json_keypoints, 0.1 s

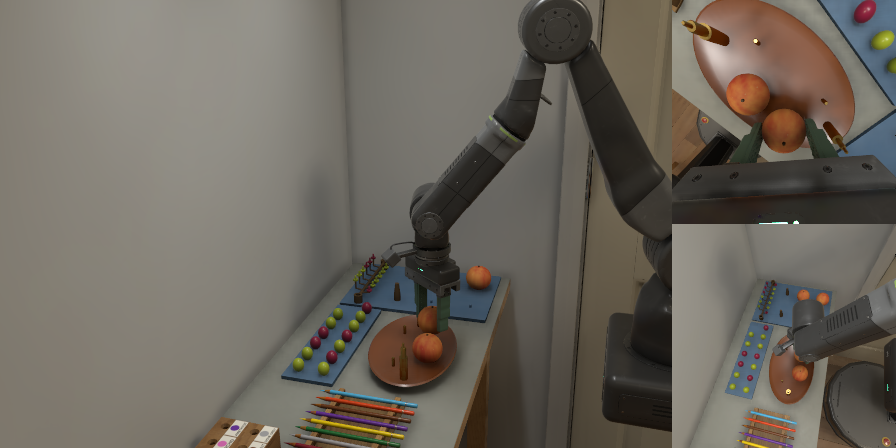R 484 26 67, 0 0 -100, 78 -63 0, 54. Camera 183 1209 703, 36 -87 -34, -93 -37 -5
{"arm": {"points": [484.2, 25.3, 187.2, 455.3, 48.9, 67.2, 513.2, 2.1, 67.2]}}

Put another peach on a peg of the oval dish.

{"arm": {"points": [484.9, 25.5, 184.6, 458.0, 47.6, 64.6, 512.2, 3.8, 64.6]}}
